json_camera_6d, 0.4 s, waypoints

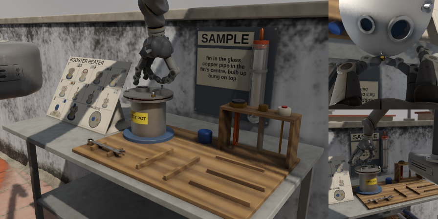R -12 -105 1106, 8 87 48, -83 -20 51, 7, tips 0 -17 158, 30 97 176, 0 13 160, -30 95 176. Base. Camera 385, 0 -97 -26
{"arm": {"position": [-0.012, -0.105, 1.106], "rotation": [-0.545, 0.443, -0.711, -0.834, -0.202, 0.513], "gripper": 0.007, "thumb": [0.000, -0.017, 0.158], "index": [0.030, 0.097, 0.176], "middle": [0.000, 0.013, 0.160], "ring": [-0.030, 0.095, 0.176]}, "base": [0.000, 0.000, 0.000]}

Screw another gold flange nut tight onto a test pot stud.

{"arm": {"position": [-0.008, -0.099, 1.108], "rotation": [-0.548, 0.445, -0.709, -0.833, -0.214, 0.510], "gripper": 0.000, "thumb": [0.000, -0.009, 0.154], "index": [0.030, 0.097, 0.176], "middle": [0.000, 0.001, 0.154], "ring": [-0.030, 0.095, 0.176]}, "base": [0.000, 0.000, 0.000]}
